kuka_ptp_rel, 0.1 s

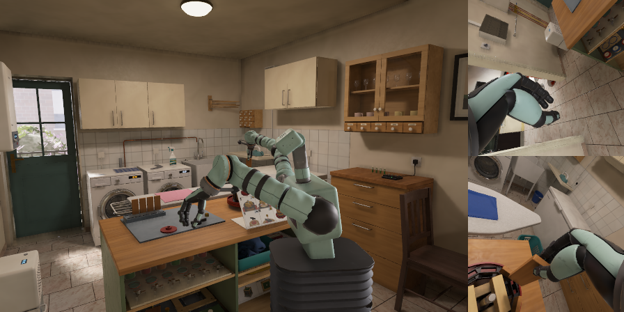R joints 40 126 -50 45 123 -89 83, 213 -838 1195, 12 -5 -99, -29 -96 1, 8, tips 12 27 105, 17 47 106, 3 49 106. L joints 81 100 -43 106 119 -85 18, 502 378 1170, 20 30 -93, -84 54 -1, 15, tips 13 -26 105, 17 -54 105, 4 -53 105. Torso joints 218. Base. Camera 399 1196 1474, -4 -99 -12, -100 4 -1

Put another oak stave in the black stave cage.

R: PTP_REL {A1 -2.29, A2 -0.77, A3 1.92, A4 -0.78, A5 -0.77, A6 -2.06, A7 4.66}
R: GRIP(0.0)
L: GRIP(14.9)
